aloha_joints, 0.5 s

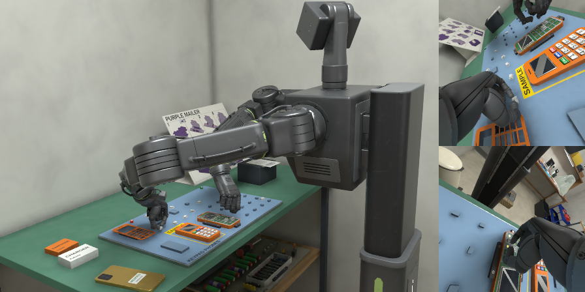R joints 91 11 -112 98 119 -58 -90, 356 57 38, 16 5 -99, -93 34 -14, 2, tips 14 29 89, 15 50 91, 5 37 61, -9 34 55, -18 33 49. L joints 83 59 -105 97 110 -45 -52, 487 227 20, -2 7 -100, -23 97 7, 2, tips 15 -28 91, 16 -49 92, 5 -36 59, -8 -34 52, -18 -33 48. Torso joints 732. Base. Camera -352 1107 545, 56 -80 -23, -82 -57 -3
[1.440, 1.037, -1.831, 1.694, 1.928, -0.791, -0.914, 0.03, 0.015, -0.028, 0.091, 0.016, -0.049, 0.092, 0.005, -0.036, 0.059, -0.008, -0.034, 0.052, -0.018, -0.033, 0.048, 1.594, 0.191, -1.960, 1.712, 2.084, -1.007, -1.563, 0.02, 0.014, 0.029, 0.089, 0.015, 0.050, 0.091, 0.005, 0.037, 0.061, -0.009, 0.034, 0.055, -0.018, 0.033, 0.049, 0.732, 0.000, 0.000, 0.000]

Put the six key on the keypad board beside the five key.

[1.443, 1.037, -1.830, 1.693, 1.929, -0.794, -0.914, 0.00, 0.015, -0.031, 0.090, 0.016, -0.047, 0.091, 0.005, -0.036, 0.058, -0.008, -0.035, 0.052, -0.018, -0.033, 0.048, 1.841, 0.241, -2.163, 2.037, 1.200, -0.658, -0.125, 0.03, 0.014, 0.028, 0.091, 0.015, 0.051, 0.092, 0.005, 0.037, 0.062, -0.009, 0.034, 0.055, -0.018, 0.033, 0.050, 0.730, 0.000, 0.000, 0.000]
